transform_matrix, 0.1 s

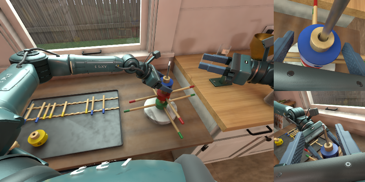R 543 -55 376, 19 98 -7, 98 -19 0, 56. L 571 61 216, 41 -68 -61, -86 -51 -1, 88. Base. Head 21 45. Camera 106 29 610, 66 25 -71, 36 -93 0
right matrix: 0.015 0.981 0.192 0.543 0.064 -0.192 0.979 -0.055 0.998 -0.003 -0.066 0.376; gripper: 0.056
left matrix: 0.302 -0.859 0.413 0.571 -0.525 -0.512 -0.680 0.061 0.796 -0.011 -0.605 0.216; gripper: 0.088
base: 0.000 0.000 0.000
head: 0.364 0.786

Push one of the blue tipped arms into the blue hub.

right matrix: 0.017 0.981 0.191 0.544 0.083 -0.192 0.978 -0.051 0.996 -0.001 -0.085 0.371
left matrix: 0.302 -0.859 0.414 0.560 -0.524 -0.512 -0.680 0.079 0.796 -0.011 -0.605 0.231
head: 0.361 0.785
